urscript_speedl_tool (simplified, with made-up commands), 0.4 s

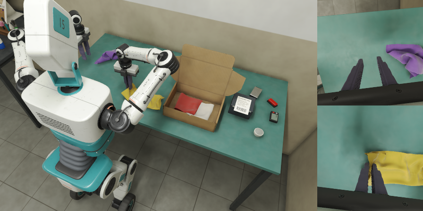R -170 950 919, 1 100 0, 94 -1 -34, 8. L -454 890 1135, 0 100 0, 34 0 94, 39. Base. Camera 1018, 0 77 63, 100 -1 0

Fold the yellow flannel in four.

right: speedl(in_tool([-0.001, 0.060, -0.051, 0.02, -0.01, 0.00]), a=5)
right: rq_move(246)
left: speedl(in_tool([0.000, 0.000, 0.000, 0.00, 0.00, 0.00]), a=5)
left: rq_move(178)
set_base([0.000, 0.000, 0.000])
